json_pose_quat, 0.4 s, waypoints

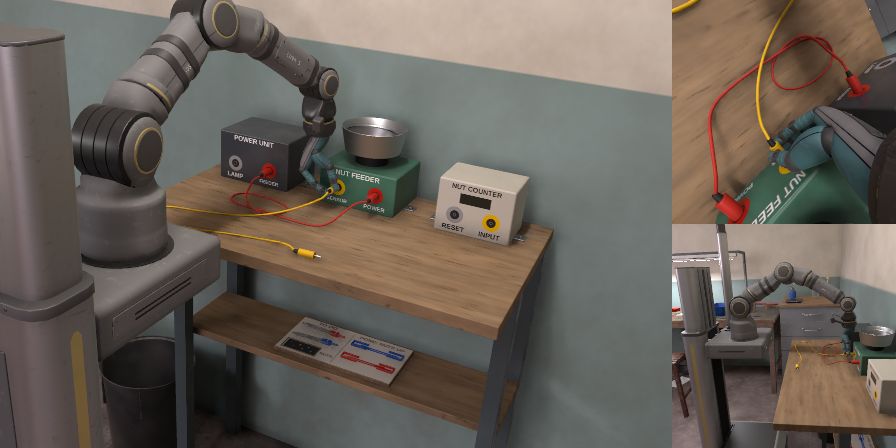R 557 -106 844, 10 -64 -76, -1 77 -64, 6, tips 13 29 104, 18 47 106, 3 49 105. Base. Camera -721 -694 1381, 84 37 -40, 43 -90 7
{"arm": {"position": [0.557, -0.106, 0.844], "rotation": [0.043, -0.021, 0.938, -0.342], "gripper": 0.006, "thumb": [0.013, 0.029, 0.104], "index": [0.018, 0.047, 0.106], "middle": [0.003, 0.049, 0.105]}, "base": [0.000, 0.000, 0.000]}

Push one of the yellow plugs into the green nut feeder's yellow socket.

{"arm": {"position": [0.562, -0.106, 0.844], "rotation": [0.041, -0.028, 0.938, -0.343], "gripper": 0.000, "thumb": [0.017, 0.060, 0.088], "index": [0.016, 0.025, 0.094], "middle": [0.004, 0.038, 0.100]}}
